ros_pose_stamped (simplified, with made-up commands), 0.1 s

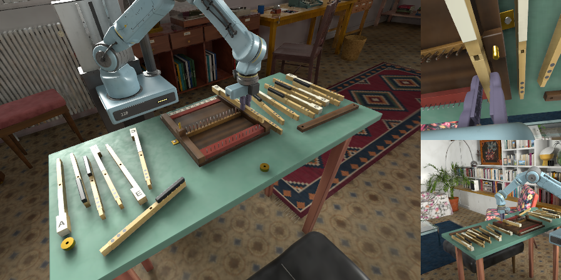R 569 315 77, -1 -1 -100, 3 100 -1, 11. Base. Camera 1092 -132 479, -68 37 -63, 53 84 -8
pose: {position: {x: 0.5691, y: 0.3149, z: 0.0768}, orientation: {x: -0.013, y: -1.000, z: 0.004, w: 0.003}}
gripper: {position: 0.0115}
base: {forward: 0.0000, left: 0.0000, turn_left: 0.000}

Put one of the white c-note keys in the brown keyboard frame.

pose: {position: {x: 0.5692, y: 0.3147, z: 0.0718}, orientation: {x: -0.013, y: -1.000, z: 0.004, w: 0.003}}
gripper: {position: 0.0000}
